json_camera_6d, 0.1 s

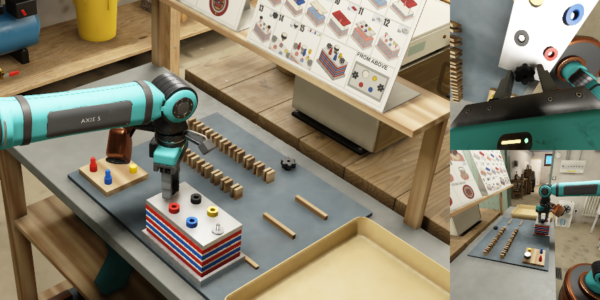R -119 79 1654, -5 82 56, -22 54 -81, 48. Base. Camera 1146, 5 -82 -56
{"arm": {"position": [-0.119, 0.079, 1.654], "rotation": [0.975, 0.165, -0.151, -0.218, 0.541, -0.812], "gripper": 0.048}, "base": [0.000, 0.000, 0.000]}

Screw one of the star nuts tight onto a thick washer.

{"arm": {"position": [-0.119, 0.079, 1.653], "rotation": [0.912, 0.270, -0.310, -0.408, 0.497, -0.766], "gripper": 0.030}, "base": [0.000, 0.000, 0.000]}
